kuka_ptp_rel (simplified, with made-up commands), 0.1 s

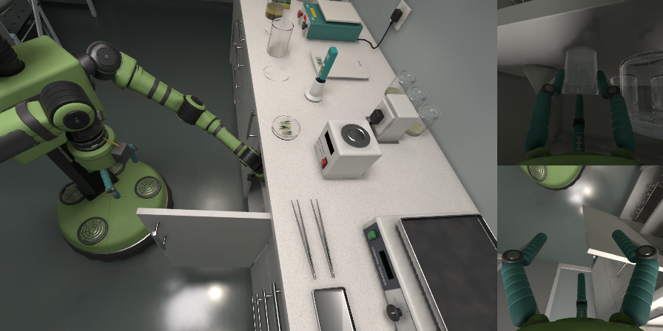R joints 120 14 -89 89 -61 98 -103, 413 2 960, 0 0 -100, 0 100 0, 102. L joints 46 34 -42 38 20 -34 76, 674 499 568, 63 37 -69, -74 57 -36, 54. Torso joints 527. Camera 798 -64 1514, -26 48 -84, 76 63 12

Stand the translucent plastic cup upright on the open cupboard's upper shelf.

R: PTP_REL {A1 0.04, A2 0.11, A3 0.04, A4 0.18, A5 0.03, A6 -0.02, A7 0.08}
L: PTP_REL {A1 -0.15, A2 0.16, A3 0.03, A4 0.47, A5 -0.13, A6 -0.22, A7 0.21}
L: GRIP(79.6)
